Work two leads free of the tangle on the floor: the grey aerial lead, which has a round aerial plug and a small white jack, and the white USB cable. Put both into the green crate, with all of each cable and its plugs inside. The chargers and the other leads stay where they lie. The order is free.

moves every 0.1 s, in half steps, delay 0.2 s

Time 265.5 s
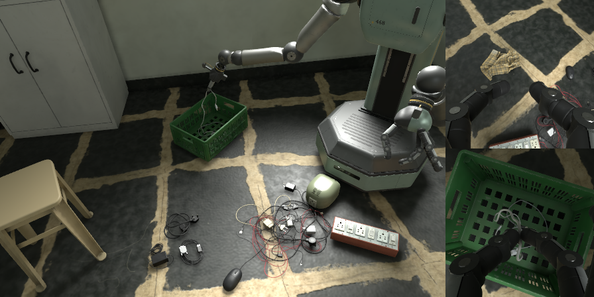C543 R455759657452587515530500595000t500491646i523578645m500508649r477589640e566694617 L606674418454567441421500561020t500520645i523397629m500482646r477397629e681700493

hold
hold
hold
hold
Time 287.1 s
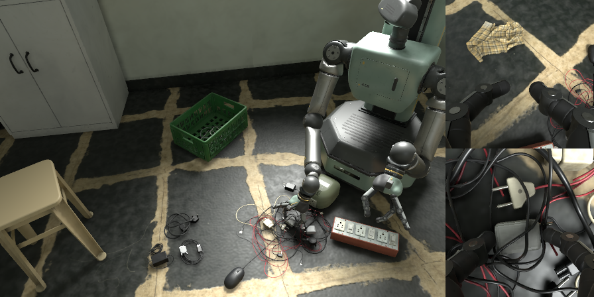C543 R550843483464592485436488576049t500466644i523596635m500532646r477596635e588771578 L606745418454567441421500561020t500520645i523397629m500482646r477397629e681771493

R496458501i500504497r500502499
R494464501502504502500t500501500i500504497r500503498
R494476501506512503500i500503497r500502498
R492484501510522503500i500502498m500500501r500503497
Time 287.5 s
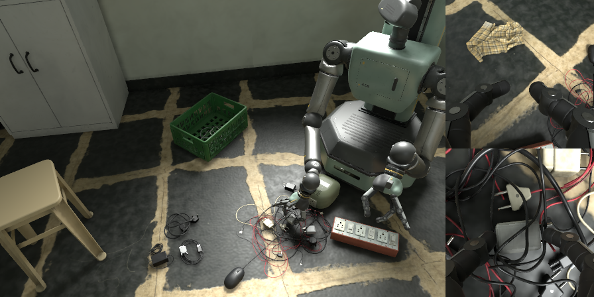C543 R549836483464592484436488576049t500466645i523595635m500533646r477597634e588772579 L606745418454567441421500561020t500520645i523397629m500482646r477397629e681771493

R488488502511530506500t500498500i500505496m500502500
R486490502513534506500t500495500m500505500r500506495
R484492502515534506500
R486492502513528506500r500504496
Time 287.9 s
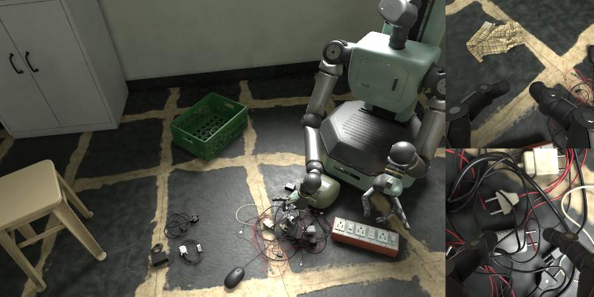C543 R547833483460592496448481583048t500466645i523600631m500533646r477597634e585768574 L606745418454567441421500561020t500520645i523397629m500482646r477397629e681771493

R490494503510522503500r500503497
R494496501506514503500
hold
hold
